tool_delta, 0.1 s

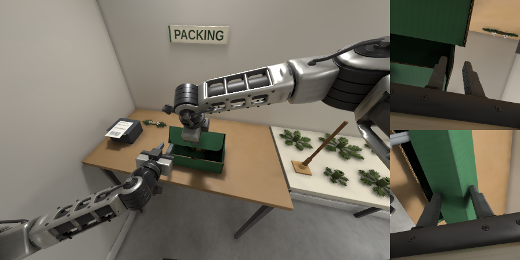R 10 337 347, 12 91 41, 20 -42 88, 49. L -110 388 335, 18 26 95, -98 -5 20, 28. Base. Head 3 42. Camera 499, 0 67 74, 100 0 0

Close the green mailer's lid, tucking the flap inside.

R499486510487500501499 L508536472492498525500 B500500500
